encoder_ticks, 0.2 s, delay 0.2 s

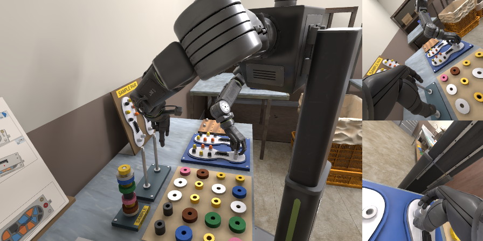R joints 52 20 -112 103 84 -63 -91, 182 -23 43, 1 1 -100, -99 13 -1, 27, tips 12 19 104, 20 59 105, 6 60 105, -8 34 55, -18 33 50. L joints 72 114 -105 133 108 -36 -59, 263 342 237, 0 0 -100, -54 84 0, 38, tips 13 -5 104, 12 -73 105, 5 -36 63, -9 -33 55, -18 -33 50. Torso joints 875. Base. Camera -195 779 572, 61 -69 -40, -76 -65 -3
2638,2280,774,3217,2999,1328,1014,27,12,19,104,20,59,105,6,60,105,-8,34,55,-18,33,50,2872,3339,850,3562,3278,1637,1379,38,13,-5,104,12,-73,105,5,-36,63,-9,-33,55,-18,-33,50,875,0,0,2048

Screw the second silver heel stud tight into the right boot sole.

2728,2091,641,3148,3057,1192,738,13,13,26,104,20,51,105,6,50,105,-8,34,54,-17,33,50,2871,3339,849,3564,3275,1639,1381,37,12,-4,104,12,-74,105,5,-36,63,-9,-33,55,-18,-33,50,876,0,0,2048
